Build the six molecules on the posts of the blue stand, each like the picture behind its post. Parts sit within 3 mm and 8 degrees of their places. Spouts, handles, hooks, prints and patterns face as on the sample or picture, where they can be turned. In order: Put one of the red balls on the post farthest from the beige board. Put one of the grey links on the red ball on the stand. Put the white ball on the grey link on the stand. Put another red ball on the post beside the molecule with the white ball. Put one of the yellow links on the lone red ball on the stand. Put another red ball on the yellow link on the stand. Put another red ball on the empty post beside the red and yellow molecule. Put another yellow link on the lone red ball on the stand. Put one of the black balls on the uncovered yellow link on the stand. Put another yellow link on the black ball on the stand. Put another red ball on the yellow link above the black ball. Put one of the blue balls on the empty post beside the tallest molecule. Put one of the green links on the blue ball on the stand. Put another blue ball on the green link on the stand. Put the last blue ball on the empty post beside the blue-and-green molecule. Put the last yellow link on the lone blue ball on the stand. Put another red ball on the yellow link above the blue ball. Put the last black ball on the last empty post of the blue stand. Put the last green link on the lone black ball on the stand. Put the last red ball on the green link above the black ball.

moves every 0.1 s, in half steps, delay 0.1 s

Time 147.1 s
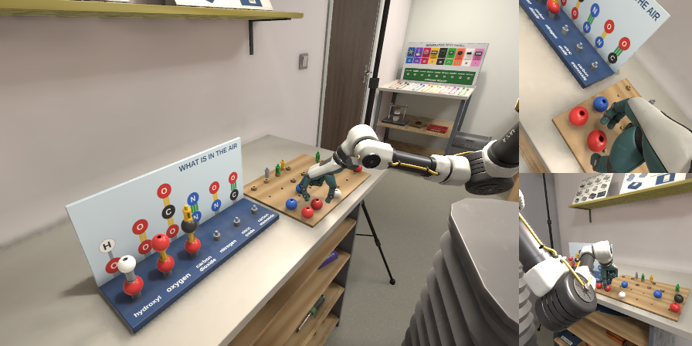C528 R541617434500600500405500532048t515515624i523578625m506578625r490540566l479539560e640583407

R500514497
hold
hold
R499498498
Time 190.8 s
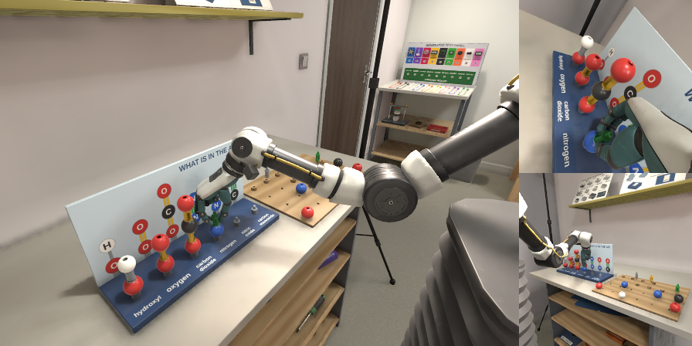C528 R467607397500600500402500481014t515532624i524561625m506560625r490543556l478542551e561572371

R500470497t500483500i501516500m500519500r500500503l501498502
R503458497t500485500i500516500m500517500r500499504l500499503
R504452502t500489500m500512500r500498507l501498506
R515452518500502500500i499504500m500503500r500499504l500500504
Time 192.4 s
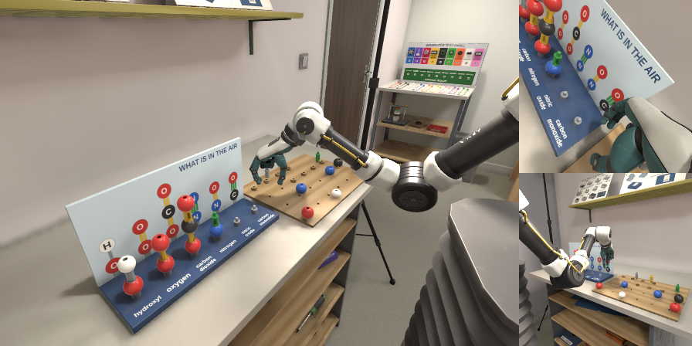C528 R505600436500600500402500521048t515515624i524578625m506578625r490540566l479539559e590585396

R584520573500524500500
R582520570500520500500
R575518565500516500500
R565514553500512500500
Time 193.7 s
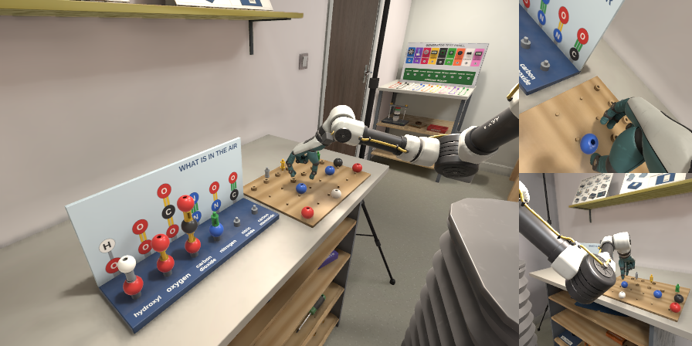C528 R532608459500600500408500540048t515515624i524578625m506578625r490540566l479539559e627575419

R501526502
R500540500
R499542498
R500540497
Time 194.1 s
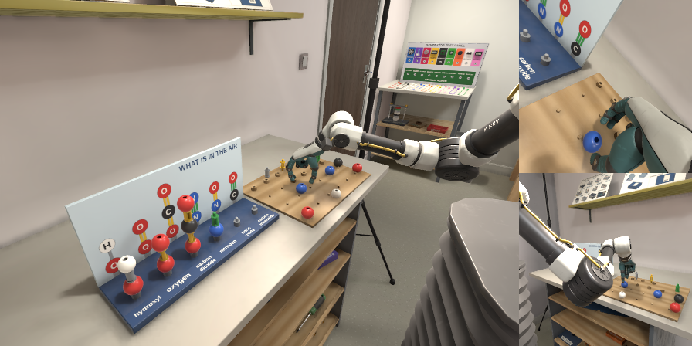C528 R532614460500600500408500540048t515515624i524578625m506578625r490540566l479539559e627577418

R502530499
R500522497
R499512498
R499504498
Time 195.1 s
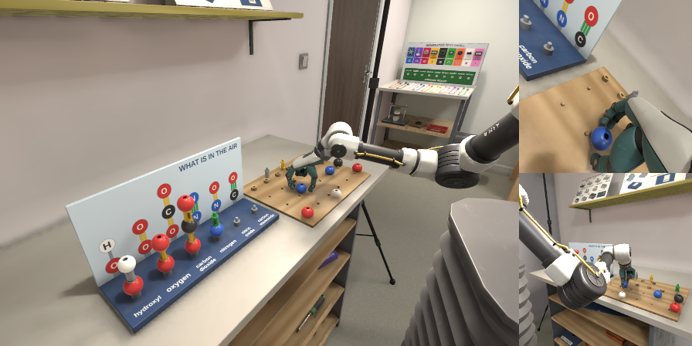C528 R532621460500600500408500540048t515515624i524578625m506578625r490540566l479539559e625580414

Rt500511500i500489500m500489500
Rt501506498i500498499m500498498
Rt502519495i499493498m499494496r500500497l500500498
Rt503530490i498488496m499489494
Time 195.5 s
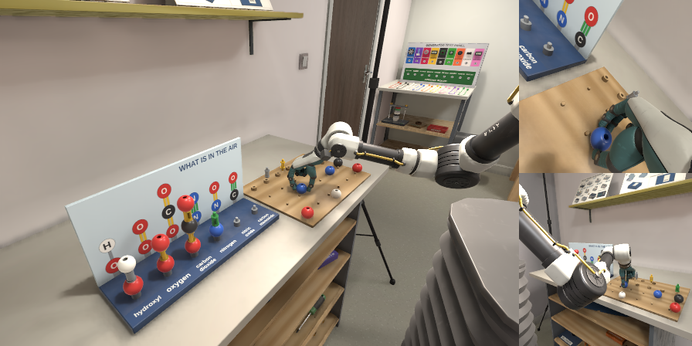C528 R532621460500600500408500540032t515522625i524569626m507569626r490540566l479539559e626580414

R500490497i498486496m499487495r500500497l501500497
R500478497t503529490i498483495m500486495r500500497l501501497
R495466494r500500497
R486462486502498499500r500500497l500500498
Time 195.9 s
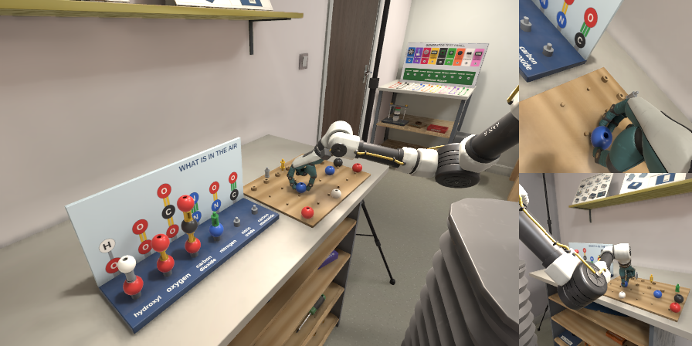C528 R532619459499600500408500540030t515525624i524570625m506569624r490540562l479539556e626580414

R469462469502496499500r500500497l500500498
R451466450500492500500
R434468433500486500500r500501497l500501498
R422468422500482500500
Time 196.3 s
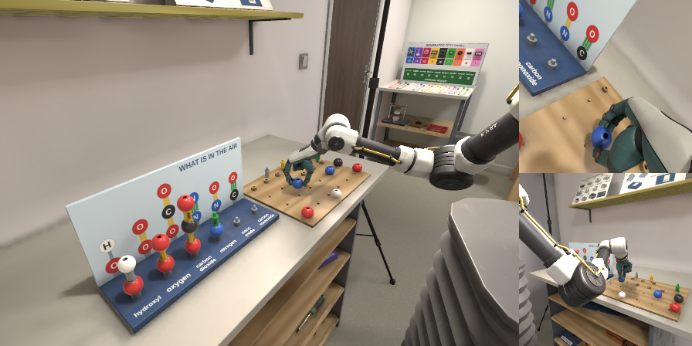C528 R527613455500600500407500538030t515525624i524570625m506569624r490540559l479540554e620582412

R414468415500476500500
R413468414499472498500r499501499l500501499
R414466415500470500500
R416466414500468500500
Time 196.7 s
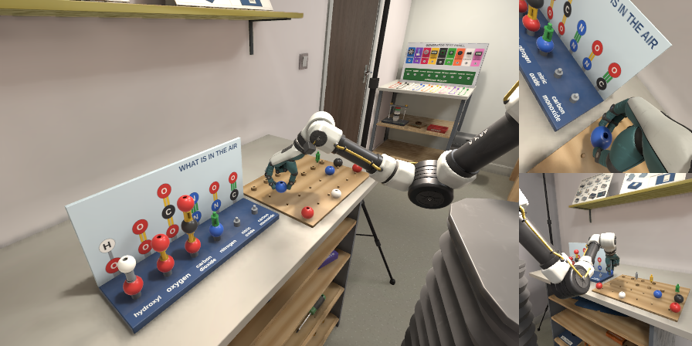C528 R511607439500600500403500524030t515525624i524570625m506569624r490541557l479541552e601587400

R416466414500468500500m499486496r500502499l500501499
R416466414500468500500
R416466414500470500500
R417466416500472500500
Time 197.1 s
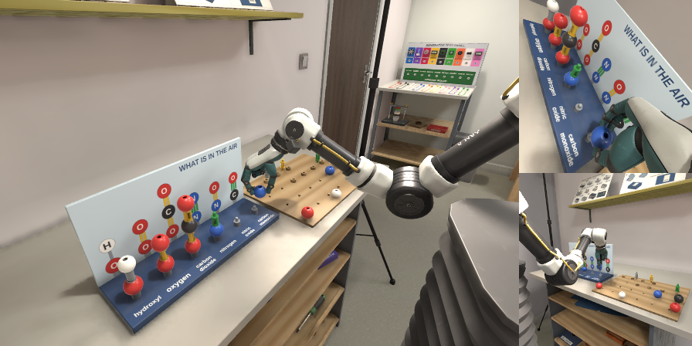C528 R494601423500600500400500503030t515525624i524570625m506569625r490543556l478542551e581584388

R418466417501474502500
R421470417501478502500
R429474427501484502500
R440480438500490500500
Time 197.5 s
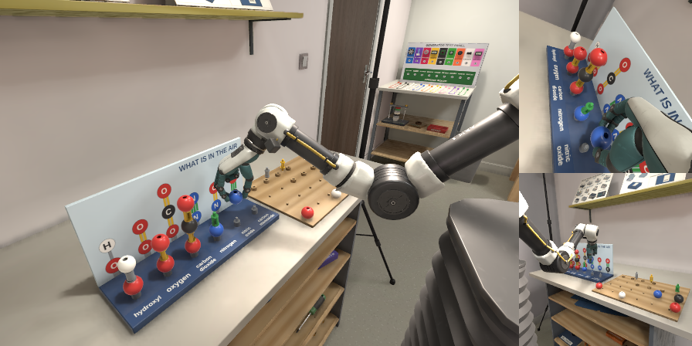C528 R480597409500600500401500486030t515525624i524570625m505569625r490543556l478542551e566576378

R455486455
R468494467498498501500
R481498480
hold
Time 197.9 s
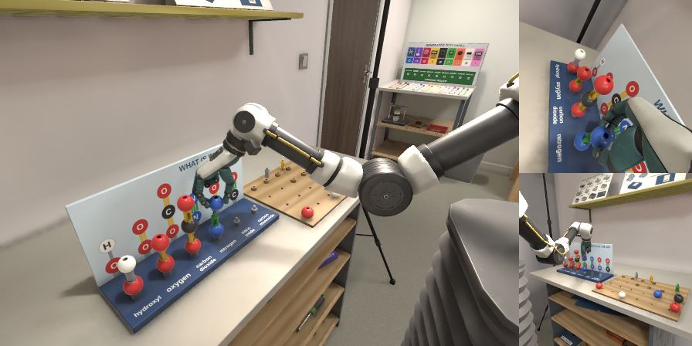C528 R468594398501600500402501480030t515525624i524570625m505569625r490543556l478542551e558569372

Rt502529490
hold
hold
R503502500
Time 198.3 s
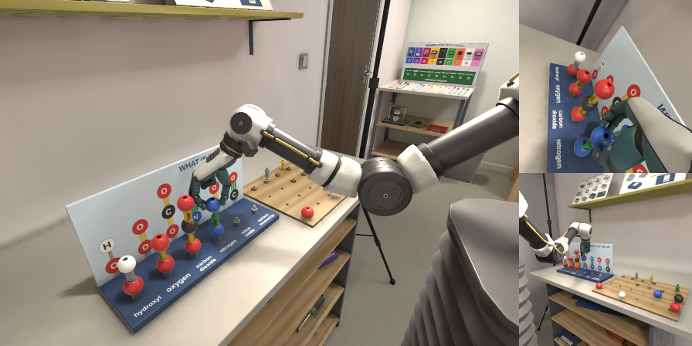C528 R467594397500600500402500480030t515525624i524570625m505569625r490543556l478542551e558569371

R503508500
R503512500
R502510499
R502508499
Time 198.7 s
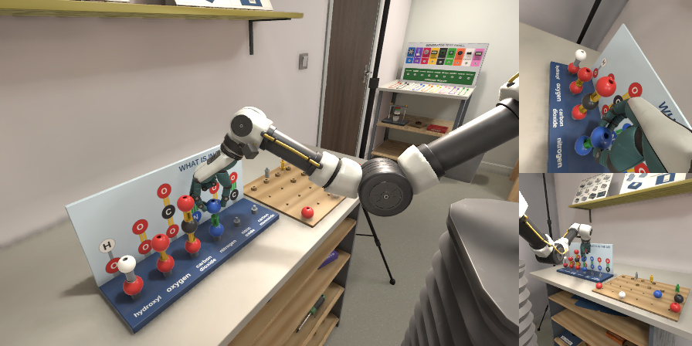C528 R467596397500600500402500480030t515525624i524570625m505569625r490543556l478542551e558570372

R500508497
hold
R500506497
hold
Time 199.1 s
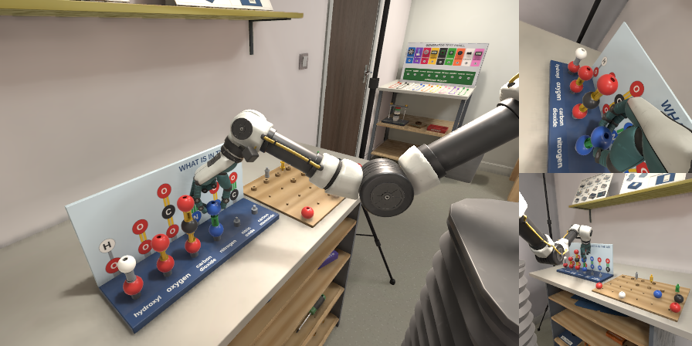C528 R467597397500600500402500480030t515525624i524570625m505569625r490543556l478542551e559570372

R503504497
hold
R503504497502500499500
hold
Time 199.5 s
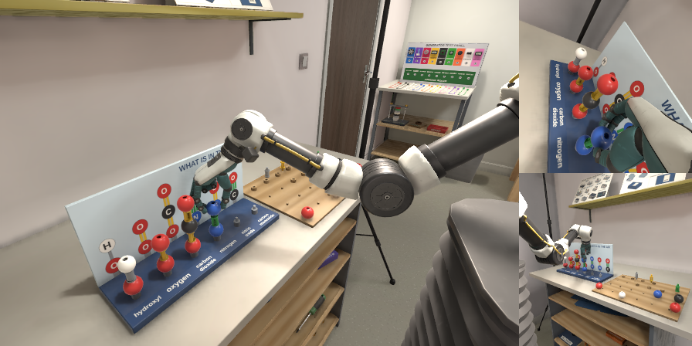C528 R467597397500600500402500480030t515525624i524570625m505569625r490543556l478542551e559570372

hold
hold
R503510497
R503516497
R506522498
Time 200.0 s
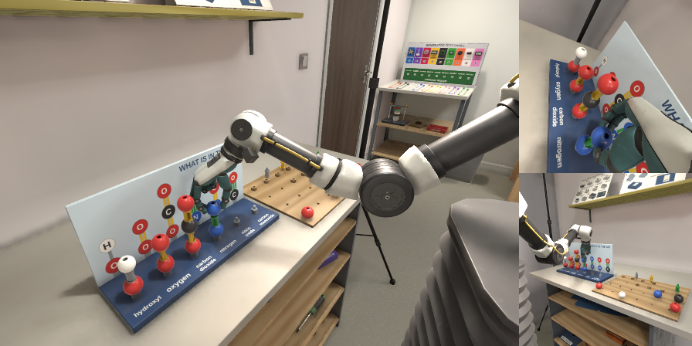C528 R467598397500600500402500480030t515525624i524570625m505569625r490543556l478542551e559570372

R506524498
R506522498
hold
R503508497
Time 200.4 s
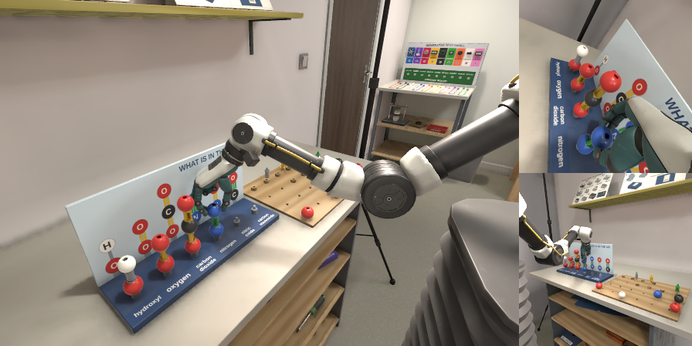C528 R467599397499600501402499480029t515525624i524570625m505568625r490543556l478542551e559571372

R502500499
hold
R502500496
hold
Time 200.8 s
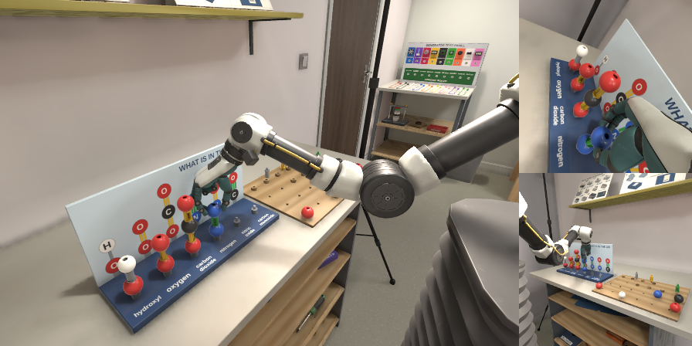C528 R467599397500600500402500480030t515525624i524570625m505568625r490543556l478542551e559570372

hold
R503500497
Rt501515496i499491498m501493498
Rt500499500i500499500m500499500
R502498499t500498500i500502500m500502500
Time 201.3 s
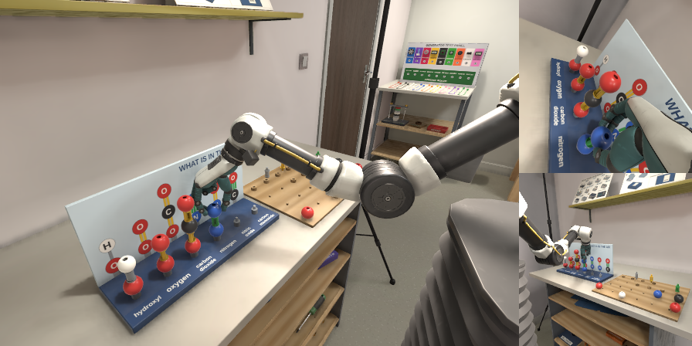C528 R467599397500600500402500480030t515525624i524570625m505568625r490543556l478542551e559570371

R503496497t500497500i500505500m499504500
R503488497t500492500i500509500m500509500r500499502l500499501
R502476496i500509500m500509500r500497503l501497503
R503462500t500495500i500503500m501505500r500498506l500499504
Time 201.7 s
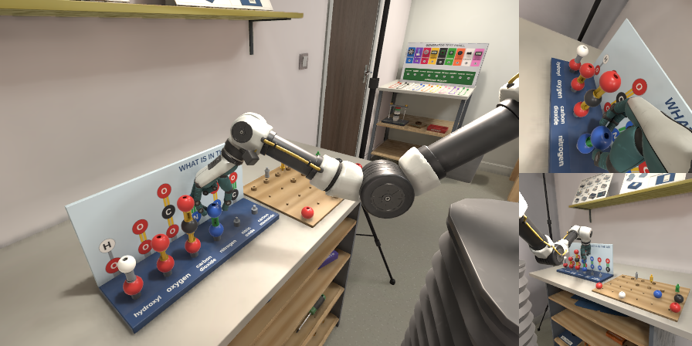C528 R467598397500600500402500480039t514520624i524575625m505573625r490543556l478542551e559570371

R508452506r500499504l501498504
R522454523500504500500r500500503l501499506
R541460544500510500500t501501500r500500502l501499504
R564474564500518500500r500500502
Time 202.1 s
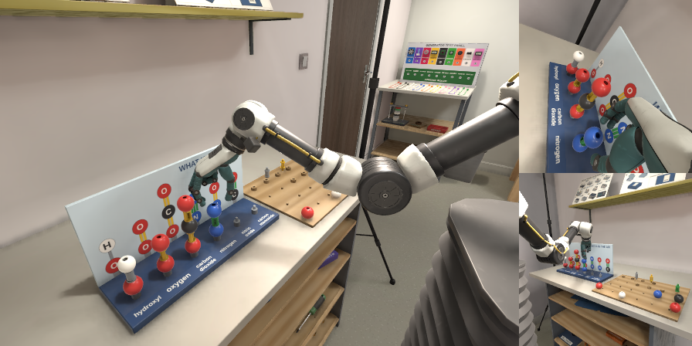C528 R468591399500600501402500481048t514515624i524578625m506578625r490540562l479539556e558569373

R578484578500526500500r500500502l500500501
R585496583500534500500r500500502l500500501
R583502582500538500500r500500502
R579506577500542500500r500500502
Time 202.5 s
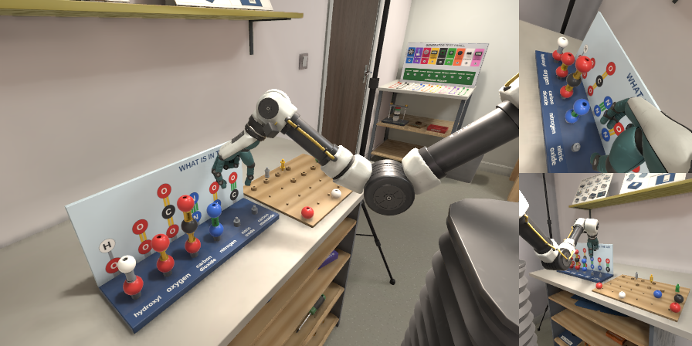C528 R482588414500600500400500497048t515516624i524578625m506578625r490540564l479539559e567576381

R573508569499542498500
R568510566500542500500
R566510564502540499500
R565510560502540499500
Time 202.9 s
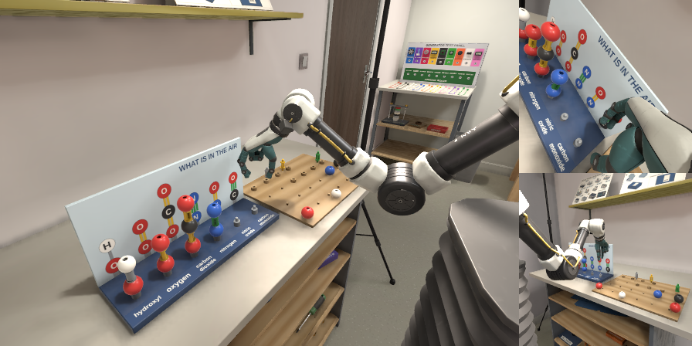C528 R496590428500600500403500525047t515516624i524578625m506578625r490540566l479539559e579582390

R564510559502540499500
R562512555500540500500
R560512557500542500500
R562514555500542500500
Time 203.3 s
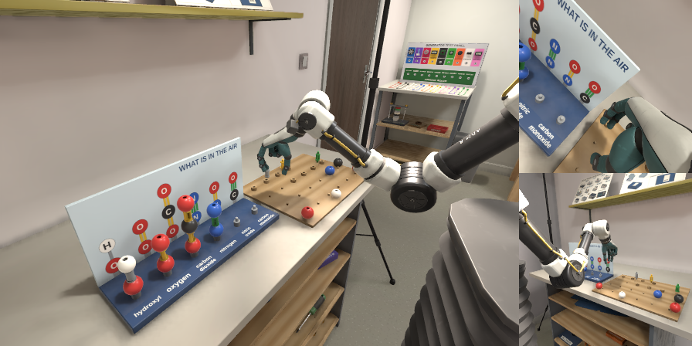C528 R507592439500600500412500547047t515516624i524578625m506578625r490540566l479539559e591585397

R562514555502542499500
R563514557502540499500
R563512557500540500500
R565512560500540500500
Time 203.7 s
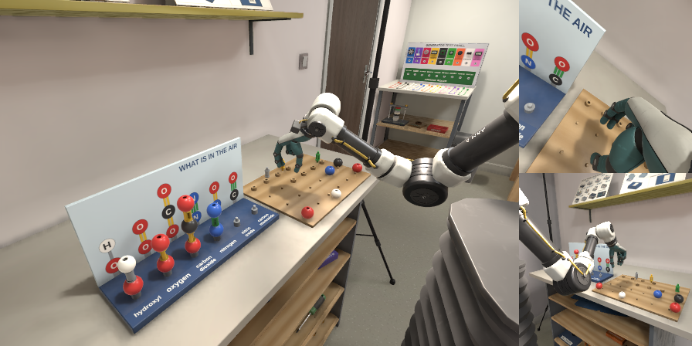C528 R520596451500600500430500572047t515516624i524578625m506578625r490540566l479539559e601585403

R565514560500542500500
R568514563502542499500
R572516565502542499500
R577516571502540499500
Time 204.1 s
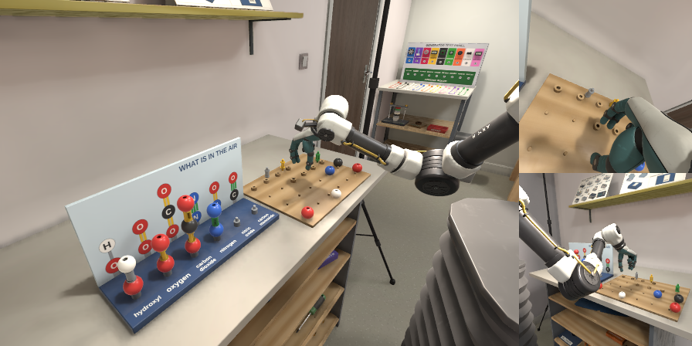C528 R533599464500600500453500588047t515516624i524578625m506578625r490540566l479539559e613582411

R582518577500540500500
R584516579500536500500
R584516576500532500500
R576514567500522500500
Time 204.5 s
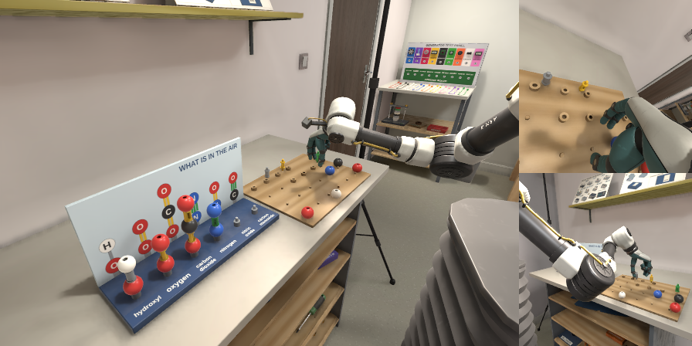C528 R547603477500600500475500597047t515516624i524578625m506578625r490540566l479539559e626574421

R566512557500514500500
R549510543
R533508527
R519506513
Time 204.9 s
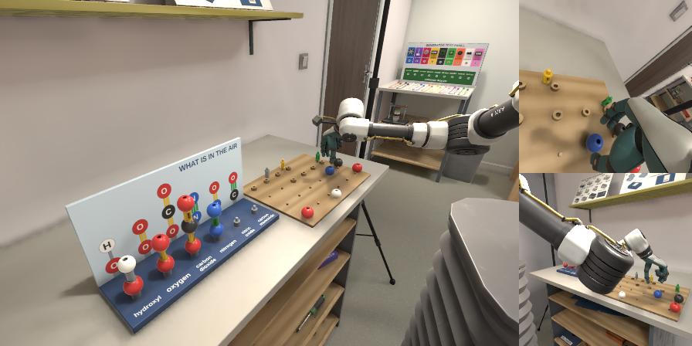C528 R562606491500600500488500599047t515516624i524578625m506578625r490540566l479539559e637563428

hold
R502498499
hold
hold
R500512497
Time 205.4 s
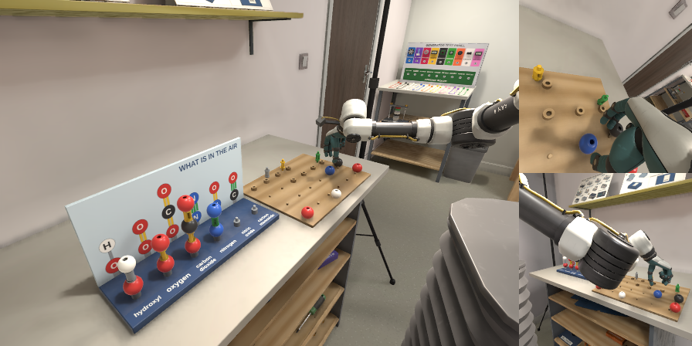C528 R564608493500600500488500599047t515516624i524578625m506578625r490540566l479539559e640560430

R502528499
R502544499
R500546500
R499544498
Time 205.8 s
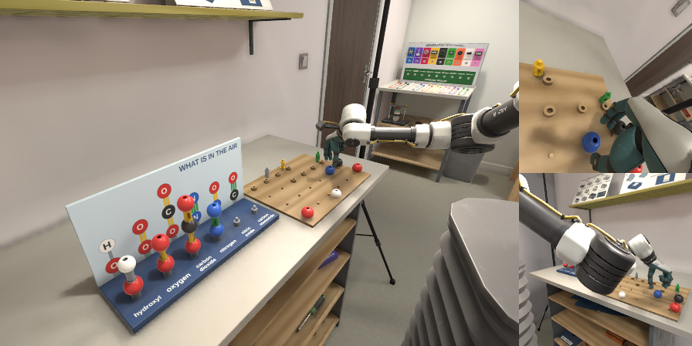C528 R565611493500600500488500599047t515516624i524578625m506578625r490540566l479539559e639564427

R499534498
R500522497
R500514497
hold
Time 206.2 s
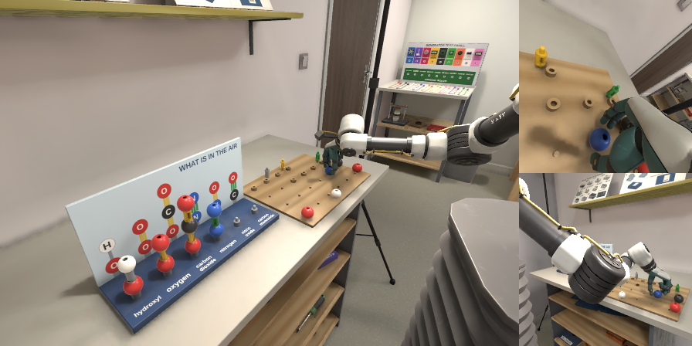C528 R564620493500600500488500599047t515516624i524578625m506578625r490540566l479539559e636570423

hold
hold
Rt500506500i500495500m500494500
Rt500512500i500488500m500488500
Rm500488500
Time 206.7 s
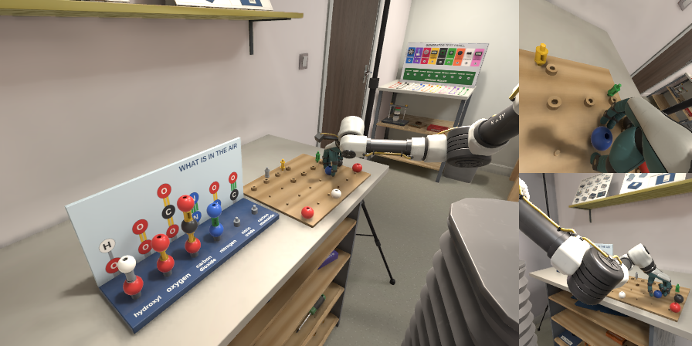C528 R564621493500600500488500599046t515517624i524577625m506577625r490540566l479539559e636570423

Rt500503500i500499500m500498499
Rt501514497i499496499m500496498r500500498l500500498
Rt502526492i498490497m499491495r500500497l501500497
Rt503529490i498486496m499487495
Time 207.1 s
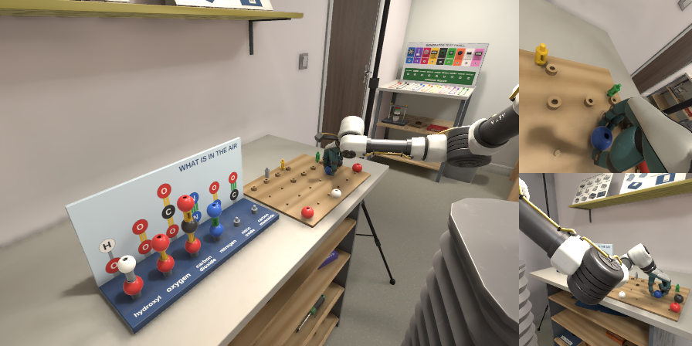C528 R564621493500600500488500599033t515523624i524571625m506570625r490540566l479539559e636570423

R499484498r500500497l501501497
R497472497t503529490i498483495m500485495r500500497
R491464489502500499500t502528490l500500498
R479468478r500500497l500500498
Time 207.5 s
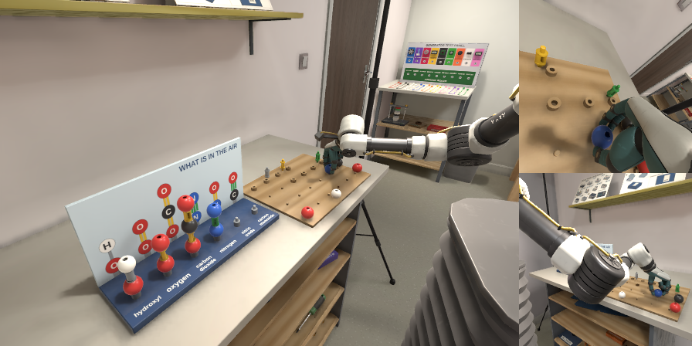C528 R564619493500600500488500599030t516526624i524571625m506569625r490540562l479540555e636569424

R457474458500492500500
R439480439500484500500r500501497l500501498
R422484425500474500500
R417486418500468500500
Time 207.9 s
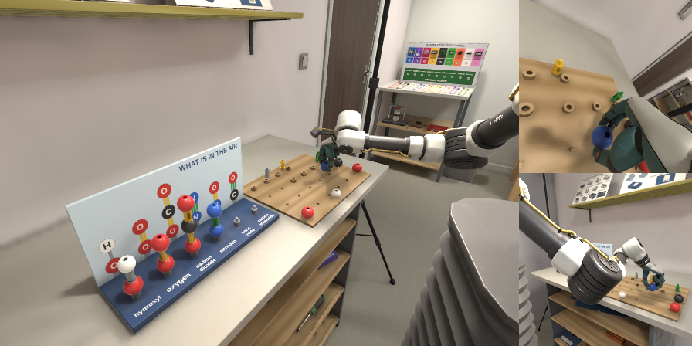C528 R557614486500600500484500599030t515525624i524570625m506569625r490540559l479540553e633572421

R418488420500462500500r500501498l500501499
R423488423500460500500
R428488429500460500500
R431488433500460500500t502529490r499501499l500501499
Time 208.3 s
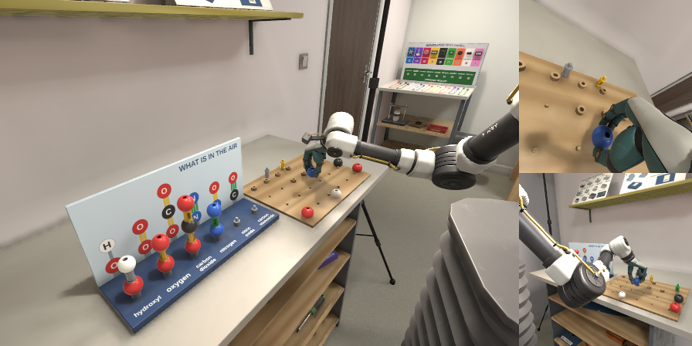C528 R544613473500600501464500593030t515525624i524570625m506569625r490541557l478541552e622582412

R435490437500460500500
R438490437500460500500
R439490439498458501500
R439490439498458501500
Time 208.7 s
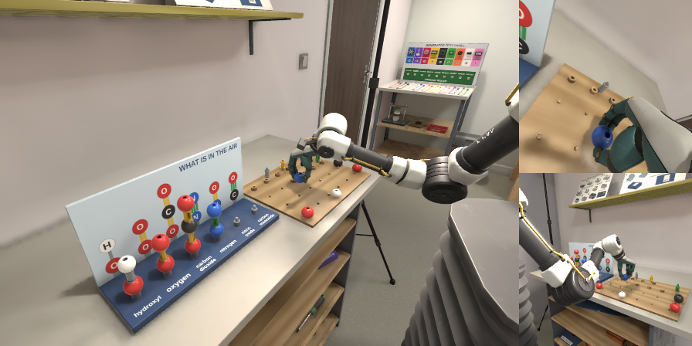C528 R529611459501600501438500579030t515525624i524570625m506569625r490542556l478542551e613586405

R440488440500460500500
R439490439500460500500
R438488437500460500500
R438488437498460501500
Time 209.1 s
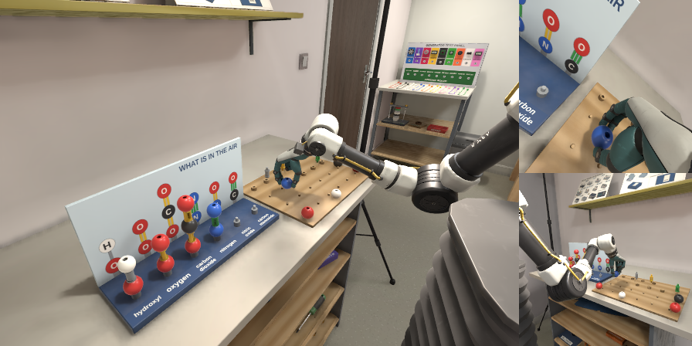C528 R518610449501600501421500561030t515525624i524570625m506569625r490542556l478542551e603588398

R434488433498460501500
R433488431500460500500
R426488426500460500500
R422488422500462500500
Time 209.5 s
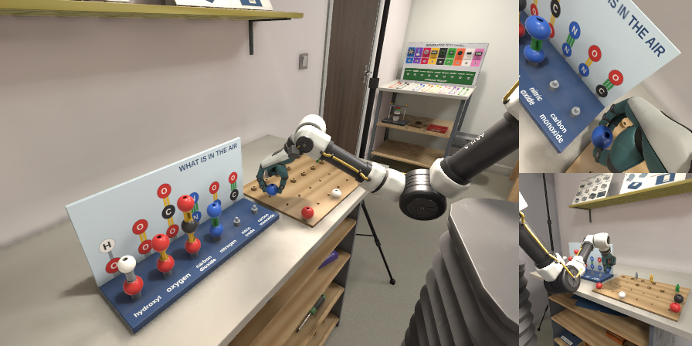C528 R506608437500600500407500538030t515525624i524570625m506569625r490542556l478542551e592588391

R419488421500466500500
R423488423501470502500
R432492434501480502500
R445496447498488501500
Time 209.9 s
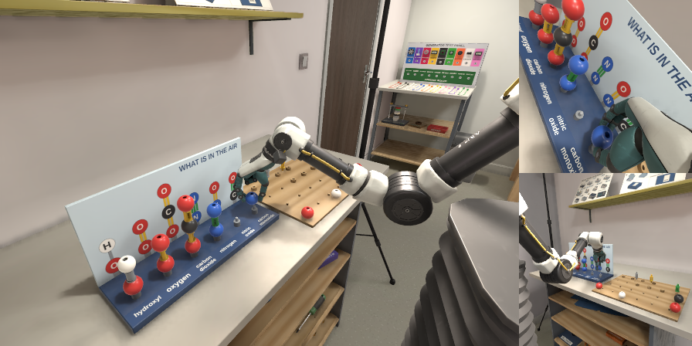C528 R490607422501600500401501514030t515525624i524570625m506569625r490542556l478542551e577583382

R461498462
R474500475
R489498486
R496498493501500502500
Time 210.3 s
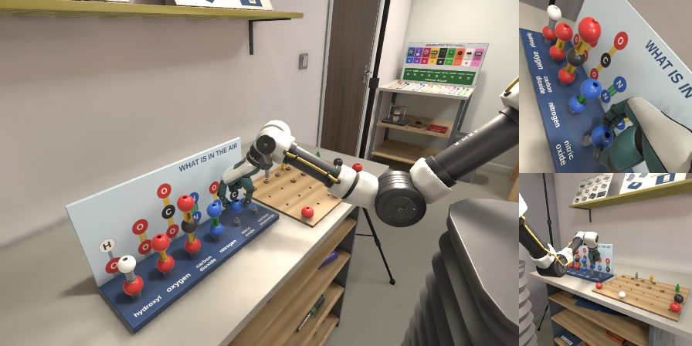C528 R480607413501600500400501506029t515525624i524570625m506569625r490542556l478542551e570580377

hold
hold
hold
R505504496
